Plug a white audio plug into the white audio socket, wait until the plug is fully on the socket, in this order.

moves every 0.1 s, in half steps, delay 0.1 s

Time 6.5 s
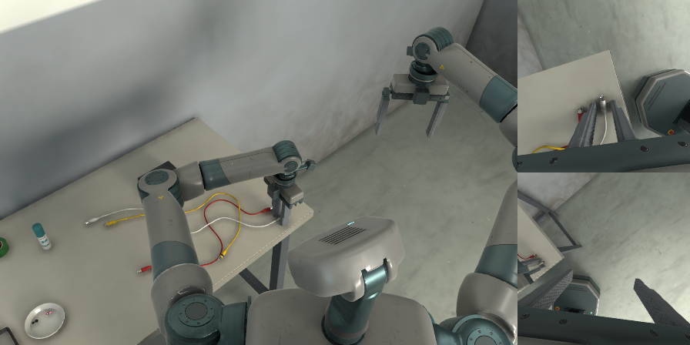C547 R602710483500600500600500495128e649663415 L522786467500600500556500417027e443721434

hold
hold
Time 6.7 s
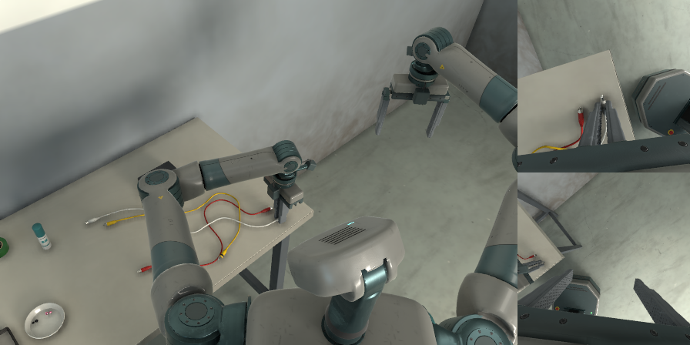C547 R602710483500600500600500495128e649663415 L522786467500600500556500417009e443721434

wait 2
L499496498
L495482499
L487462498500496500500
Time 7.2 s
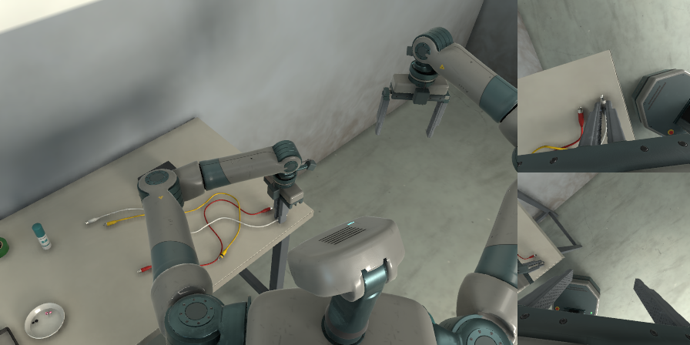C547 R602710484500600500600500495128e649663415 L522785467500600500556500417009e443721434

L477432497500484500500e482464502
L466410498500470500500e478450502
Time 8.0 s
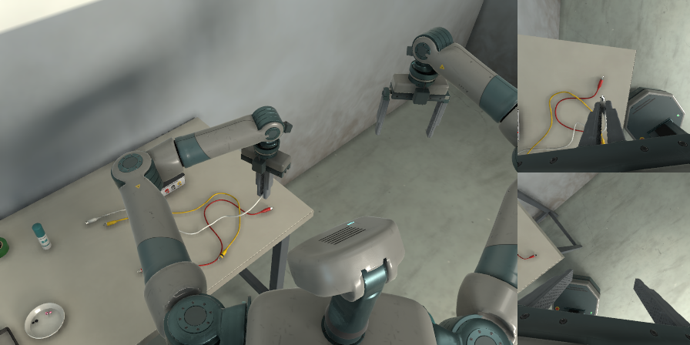C547 R602710484500600500600500495128e649663415 L507755467500600501587500451009e432704432

L396434498500440500500
R498498497 L387450499498438501500
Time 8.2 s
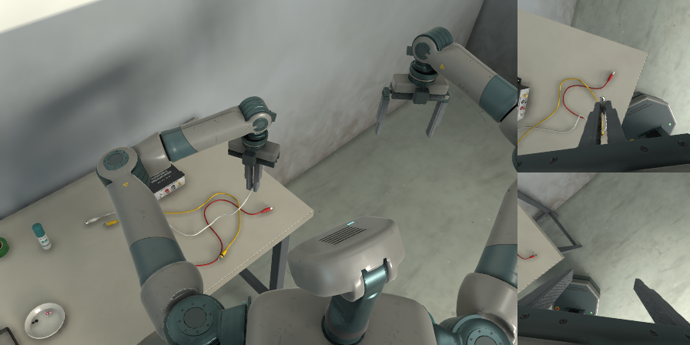C547 R602710484500600500600500495128e649662415 L498748467500600501595500468009e425698429

L381470498498438501500
L377484498500440500500
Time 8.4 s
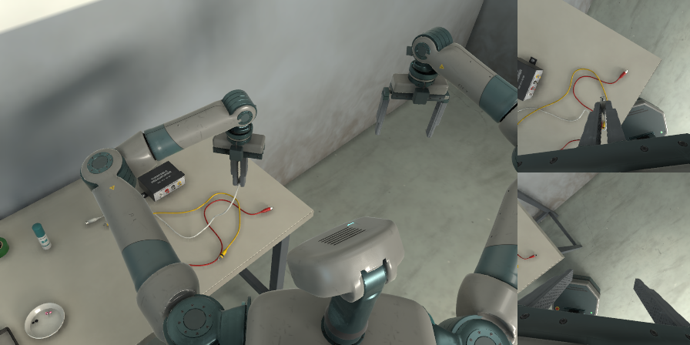C547 R602710483500600500600500495128e649662415 L488744467500600500599500487009e418695425

L377500498500440500500
L377512498500440500500
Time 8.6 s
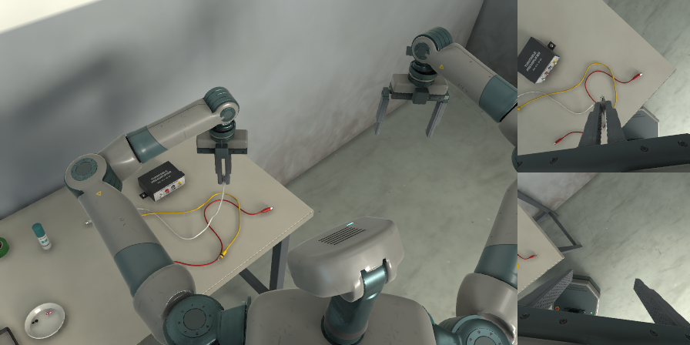C547 R601710484500600500600500495128e649662415 L477743467500600500600500505009e411695420

L381528498500438500500e432512438
L387542499500438500500
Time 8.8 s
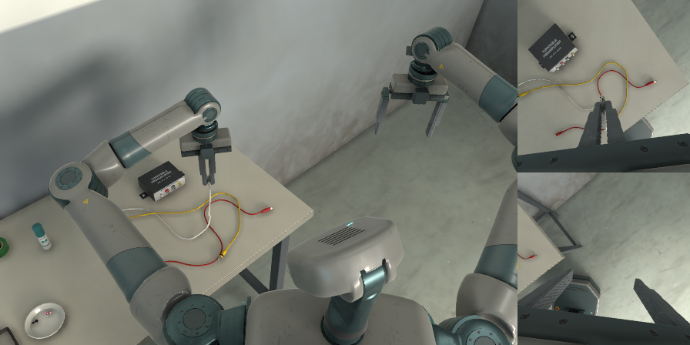C547 R601710483500600500600500495128e649662415 L467745467500600500597499524009e404696415

L401564499501440502500
L417586499501442502500
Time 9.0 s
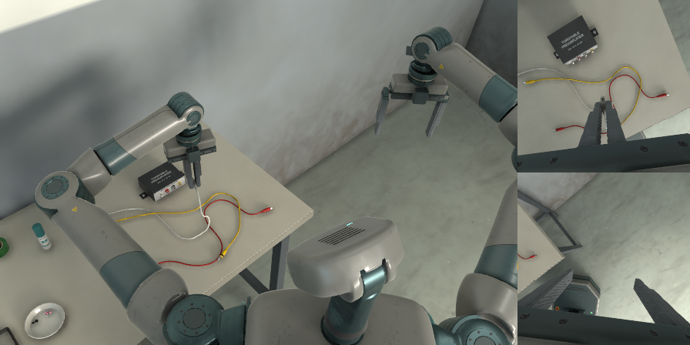C547 R601710483500600500600500495128e649662415 L457749467501600500591499542009e398697409

L438610498501450502500
L453626500500462500500
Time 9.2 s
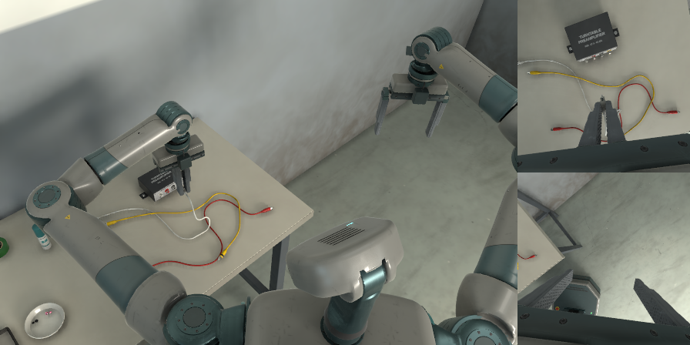C547 R601710483500600500600500495128e649662415 L450757467500600500582500557009e394700404

L459622509500478500500
L459604521
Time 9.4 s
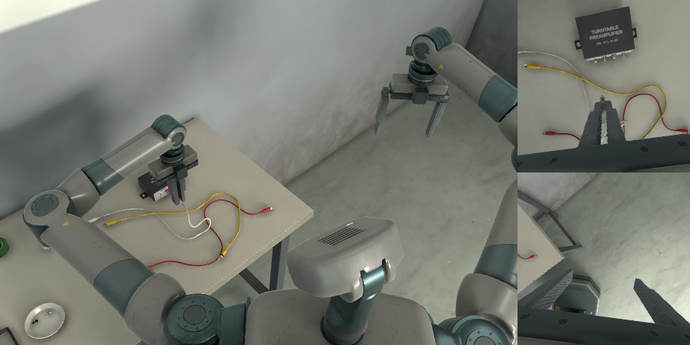C547 R601710483500600500600500495128e649662415 L446769467500600500576500565009e392705401

L456570532
L456540539
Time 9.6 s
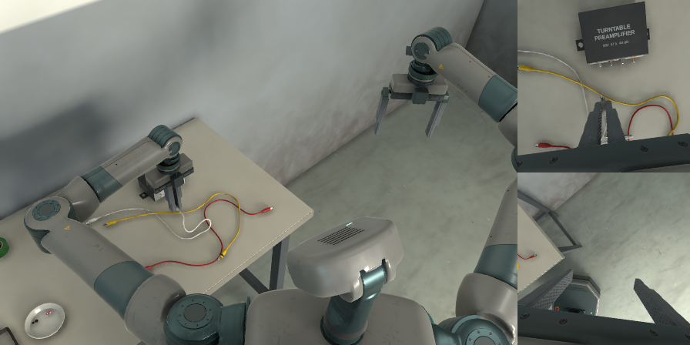C547 R601710484500600500600500495128e649662415 L442778469500600499574500567009e392709400

L464516536
L475506527
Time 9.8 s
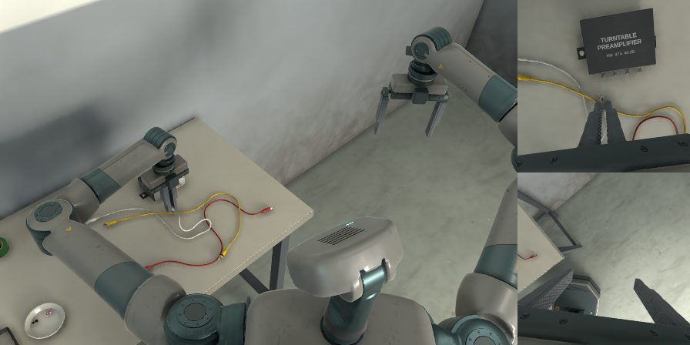C547 R601710484500600500600500495128e649662415 L438781473500600500574500567009e392711400

L486500516
hold
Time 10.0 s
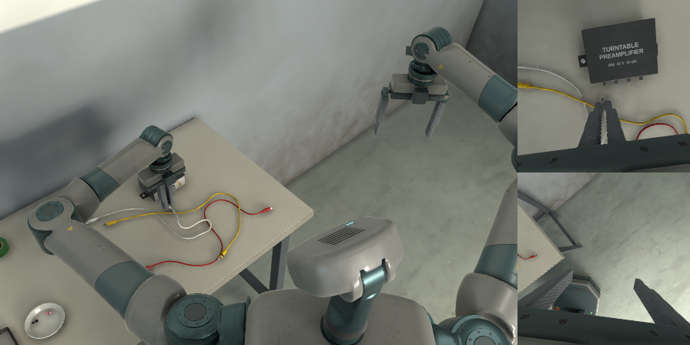C547 R601710484500600500600500495128e649662415 L435782475500600500574500567009e393711401

hold
hold
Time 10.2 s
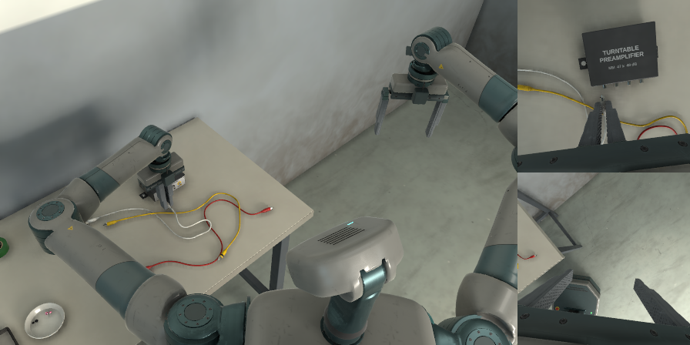C547 R601710484500600500600500495128e649662415 L435782476500600500574500567009e393711401

hold
hold
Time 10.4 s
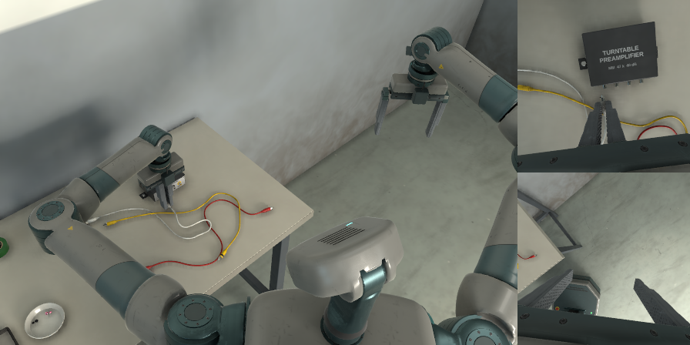C547 R601710483500600500600500495128e649662415 L435782476500600500574500567009e393711401

L503498498
L505498497
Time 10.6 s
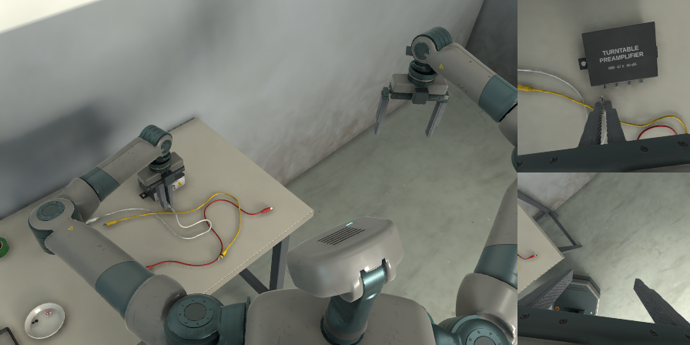C547 R601710483500600500600500495128e649662415 L435782476500600500574500567009e393711401

hold
L503496498
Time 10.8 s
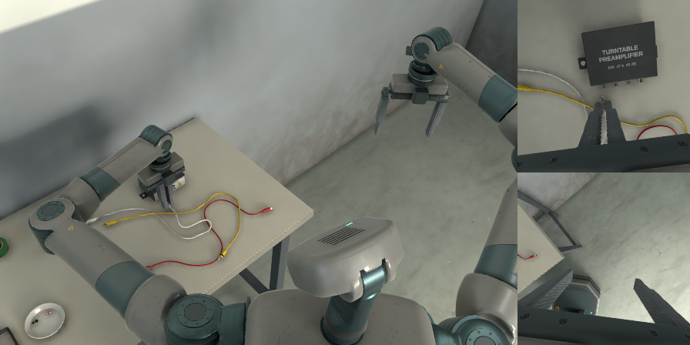C547 R601710483500600500600500495128e649662415 L435782476500600500574500567009e393711401

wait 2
L501498502
L503498505500498500500
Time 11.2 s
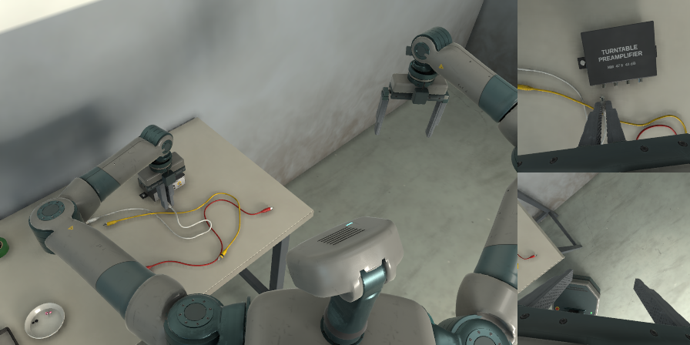C547 R601710484500600500600500495128e649662415 L436782476500600500574500567009e393711401

L502498508
L502496511
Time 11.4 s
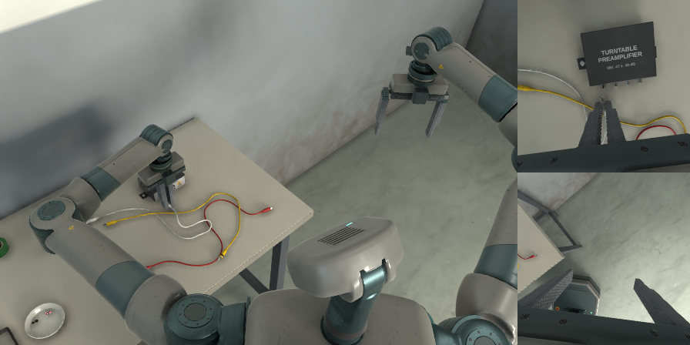C547 R601710483500600500600500495128e649662415 L436782476500600500574500567009e393711402

L500496512
L497496511
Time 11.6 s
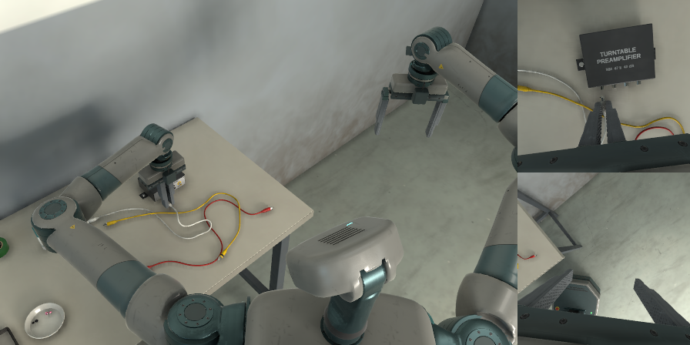C547 R601710484500600500600500495128e649662415 L436782477500600500574500568009e394711403

L495498508
L496498505
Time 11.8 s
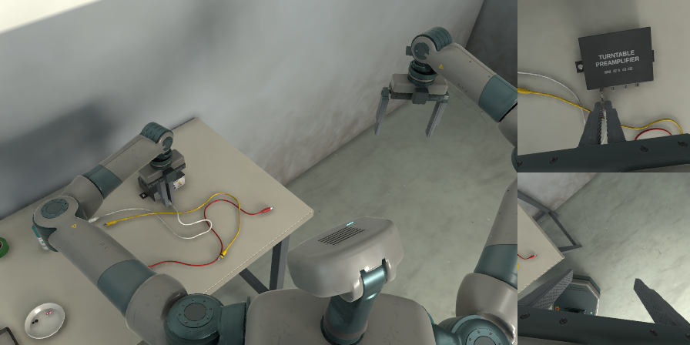C547 R601710484500600500600500495128e649662415 L435782478500600500573500568009e395711403

L496498505
L496498505
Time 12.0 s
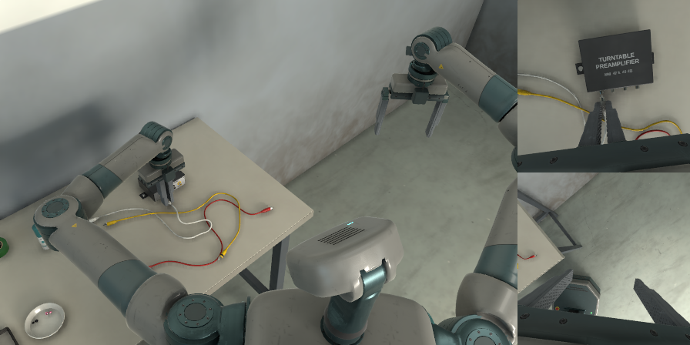C547 R601710484500600500600500495128e649662415 L435782479500600500573500568009e395711404

L496498505
L494496506
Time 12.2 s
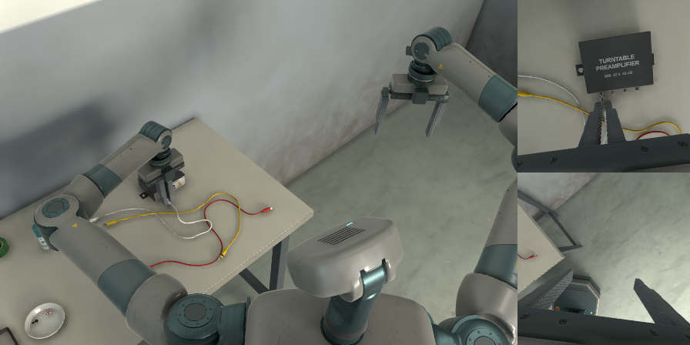C547 R601710483500600500600500495128e649662415 L434782480500600500573500568009e395712404

L494496506
L496496505
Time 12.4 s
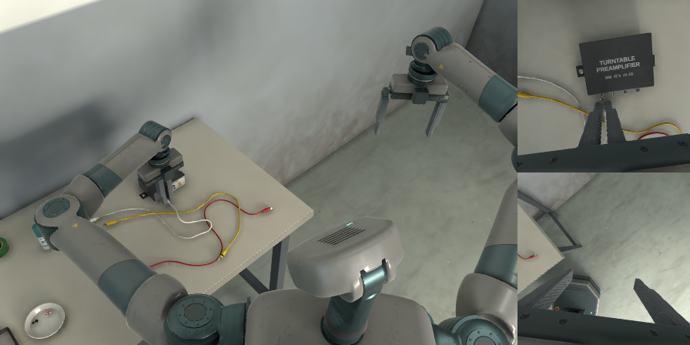C547 R601710483500600500600500495128e649662415 L434782480500600500573500568009e395712404

L494496506
L494496509
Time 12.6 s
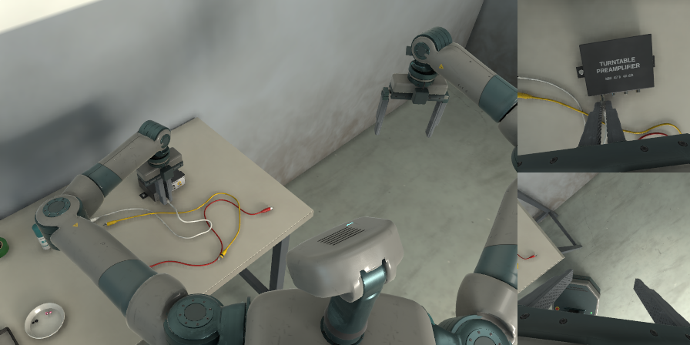C547 R601710483500600500600500495128e649662415 L434782480501600499574500568009e395712404

L494496509
L494496509
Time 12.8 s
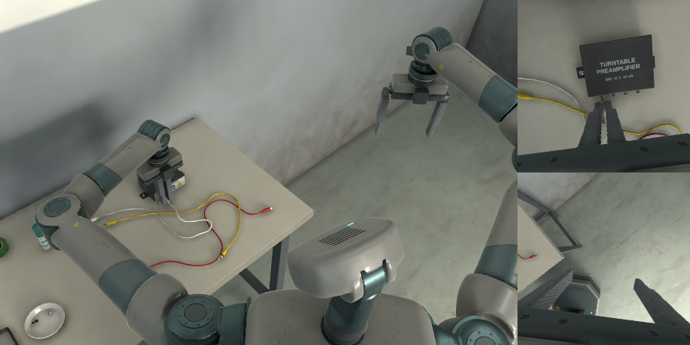C547 R601710483500600500600500495128e649662415 L433782481501600499573500568009e396712404

L502498499503500501500
hold
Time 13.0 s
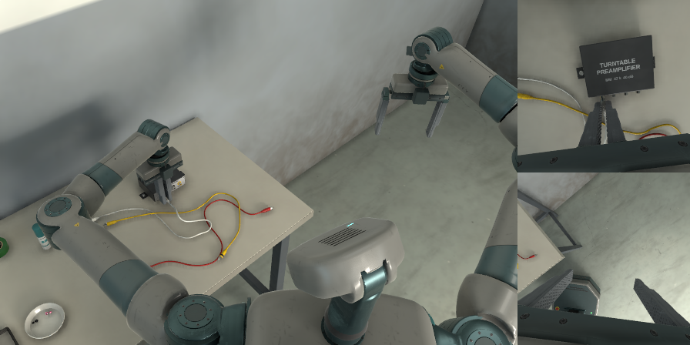C547 R601710483500600500600500495128e649662415 L433782481501600498573500568009e396712405

hold
hold
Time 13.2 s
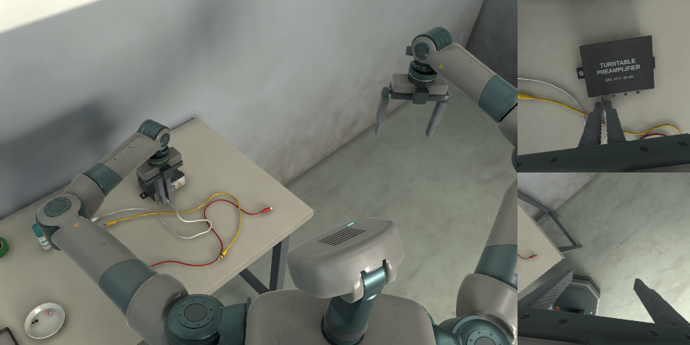C547 R601710484500600500600500495128e648662415 L433782481500600499573500568009e396712404

hold
hold
L498496504502500503500
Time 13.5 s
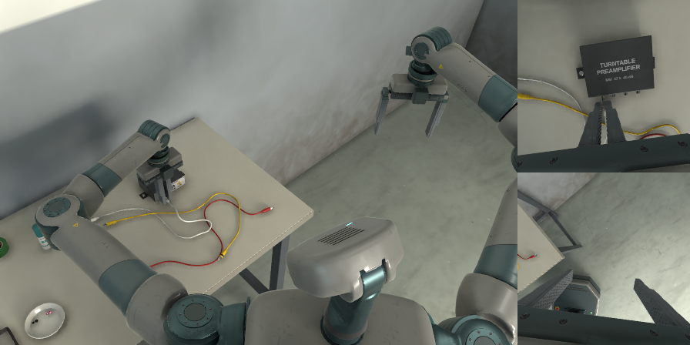C547 R601710484500600500600500495128e648662415 L433782481500600499573500568009e395712404

L494496506
L494496509
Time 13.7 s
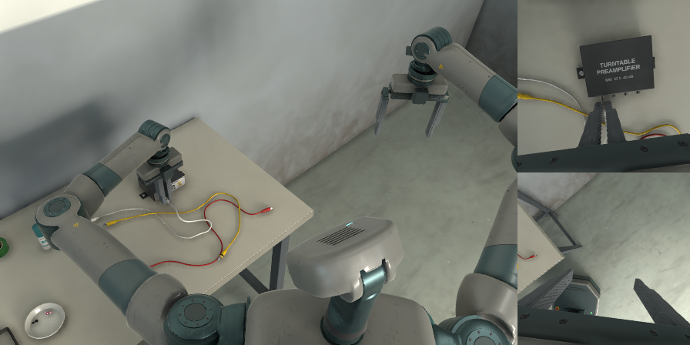C547 R601710483500600500600500495128e649662415 L433782481500600499573501568009e395712404

L492496510
L491496512
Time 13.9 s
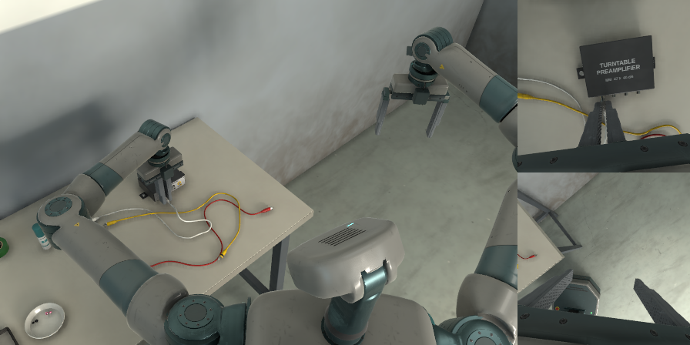C547 R602710483500600500600500495128e649662415 L433782481500600499573501568009e396712405

L489496513505500501500
hold
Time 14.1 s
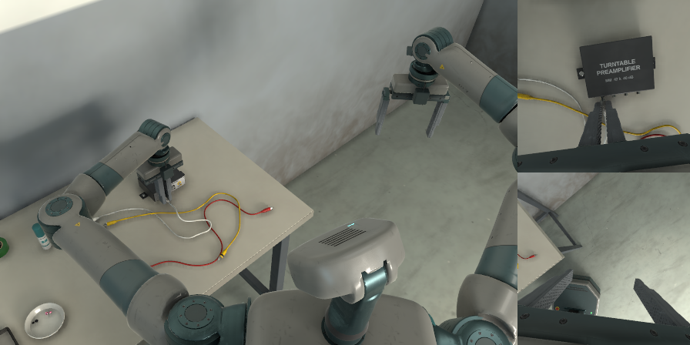C547 R602710483500600500600500495128e649662415 L433782481500600498573501568009e396712405

hold
hold
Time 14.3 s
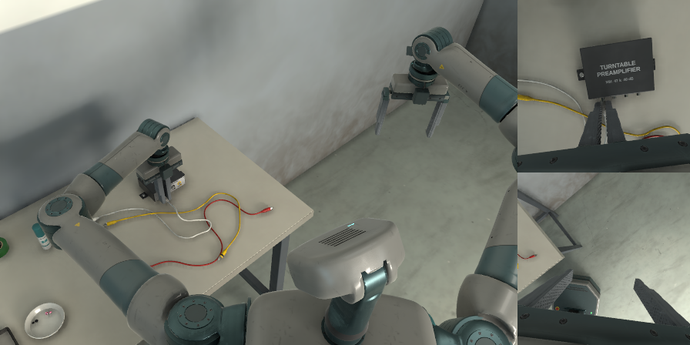C547 R601710483500600500600500496128e648662415 L433782481500600499573501568009e396712405

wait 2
L493496507
L494496509
L492496510
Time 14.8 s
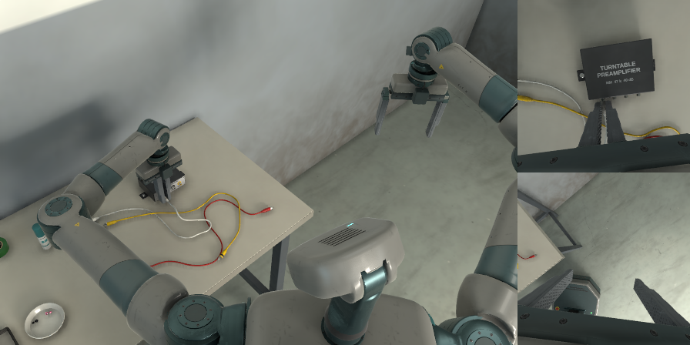C547 R601710483500600500600500496128e648662415 L432782482500600499573501568009e396712405

hold
hold
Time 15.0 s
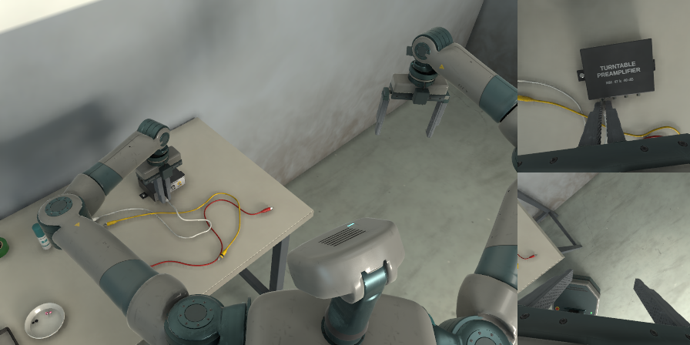C547 R602710483500600500600500495128e648662415 L432782482500600499573501568009e396712405

L498496504
L502496499504500502514
L502496499504500502512
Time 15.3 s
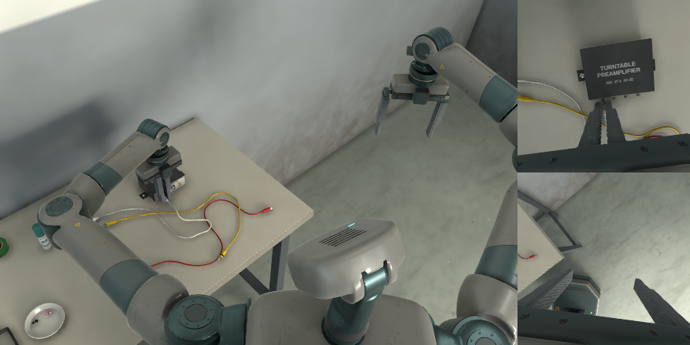C547 R602710483500600500600500495128e648662415 L432782482500600499573501568009e396712405

L502496496
L501486495
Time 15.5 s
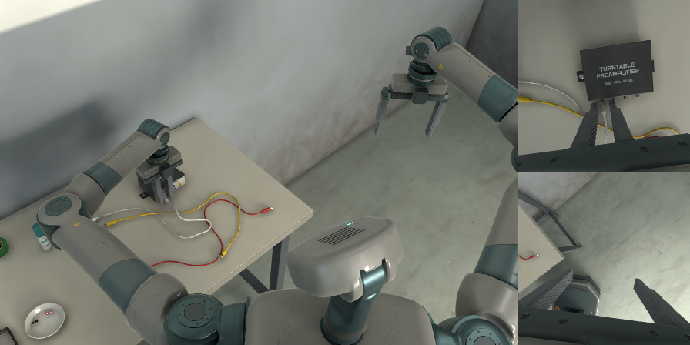C547 R601710484500600500600500495128e648662415 L432782482499600500573500568021e396712405

L501474495
L504456495
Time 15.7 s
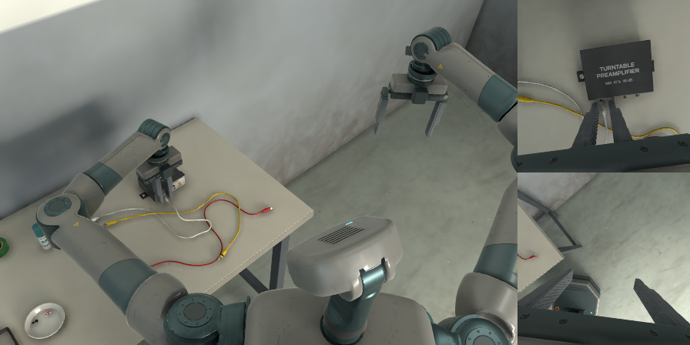C547 R601710484500600500600500495128e649662415 L432781482499600500573500568021e396712405

L506440494500500500540
L512422488500500500540
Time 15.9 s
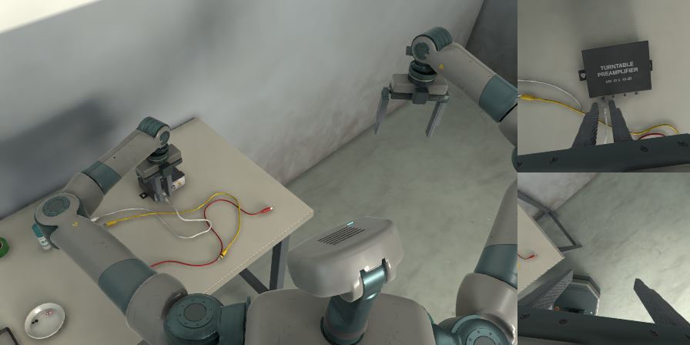C547 R601710483500600500600500495128e649662415 L433778482499600501573500568021e395710404

L516410481500500500540
L522410475500500500518
